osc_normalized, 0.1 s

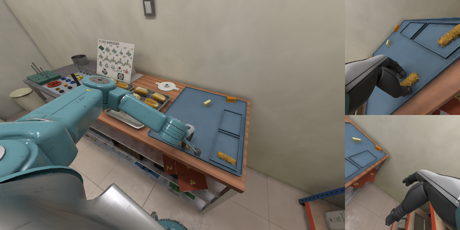R 482 -299 271, 0 0 -100, 100 0 0, 96, tips 15 -12 123, 21 106 124, 4 106 125. L 448 143 24, 0 0 -100, -100 -5 0, 35, tips 15 -22 124, 21 -72 126, 4 -72 125. Base. Head 32 44. Camera 161 43 490, 61 38 -69, 52 -85 0

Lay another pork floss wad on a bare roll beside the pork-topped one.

[0.000, 0.000, 0.000, 0.000, 0.000, 0.000, -1.00, 0.000, 0.000, 0.000, 0.000, 0.000, 0.000, 0.000, 0.000, 0.000, 0.000, 0.000, 0.000, 0.000, 0.000, 0.000, 0.36, -0.001, -0.016, 0.000, 0.000, 0.023, 0.000, 0.000, 0.016, 0.000, 0.000, 0.000, 0.000, 0.000, 0.000]
